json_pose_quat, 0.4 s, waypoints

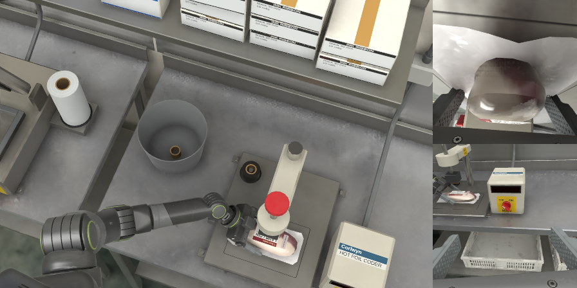R 633 -262 281, 32 88 -34, 94 -33 3, 110. L 564 333 41, 66 -35 -66, 46 89 0, 96. Camera 353 -169 1809, 6 43 -90, 99 -14 0
{"right": {"position": [0.633, -0.262, 0.281], "rotation": [0.321, -0.663, -0.481, -0.475], "gripper": 0.110}, "left": {"position": [0.564, 0.333, 0.041], "rotation": [0.399, 0.217, 0.886, -0.098], "gripper": 0.096}}

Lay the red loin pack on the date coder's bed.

{"right": {"position": [0.632, -0.262, 0.281], "rotation": [0.320, -0.663, -0.481, -0.476]}, "left": {"rotation": [0.398, 0.216, 0.886, -0.099], "gripper": 0.110}}
